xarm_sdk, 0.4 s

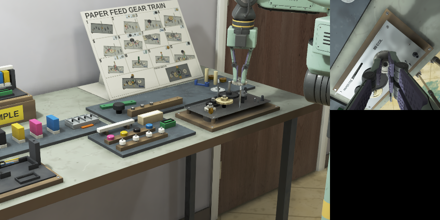R 578 -52 102, 1 0 -100, -80 -59 -1, 11. Base. Camera -505 1156 570, 72 -61 -34, -64 -77 1
arm.set_servo_cartesian([577.6, -52.1, 102.2, -179.5, -0.2, -53.5])
arm.set_gripper_position(75)
base.move(0.0, 0.0, 0.0)

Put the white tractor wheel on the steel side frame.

arm.set_servo_cartesian([560.1, -60.6, 97.4, -180.2, 0.2, -57.3])
arm.set_gripper_position(0)
base.move(0.1, 0.0, 0.0)
